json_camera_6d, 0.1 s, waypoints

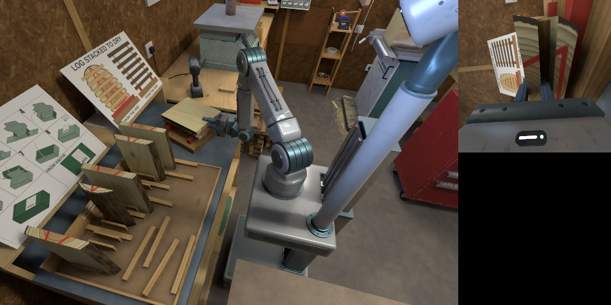R -124 -161 1143, -93 -29 25, -2 69 73, 22. Base. Camera 844, 2 -68 -73
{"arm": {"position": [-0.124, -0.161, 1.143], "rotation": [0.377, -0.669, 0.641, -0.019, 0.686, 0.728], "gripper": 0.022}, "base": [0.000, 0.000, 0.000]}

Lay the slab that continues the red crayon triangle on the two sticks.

{"arm": {"position": [-0.124, -0.160, 1.143], "rotation": [0.376, -0.674, 0.636, -0.028, 0.678, 0.735], "gripper": 0.032}, "base": [0.000, 0.000, 0.001]}
